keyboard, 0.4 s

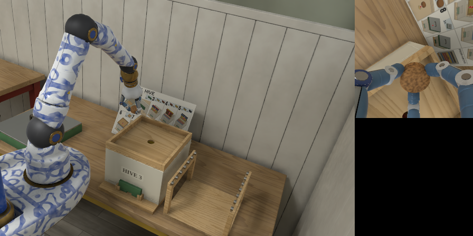R -103 698 1281, 13 95 28, 99 -16 6, 34, tips 0 -24 146, 22 13 146, -23 13 146. Base. Camera 1714, 7 49 87, 99 -14 0

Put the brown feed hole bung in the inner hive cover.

> d58 r10 s73 k7 j3 x15
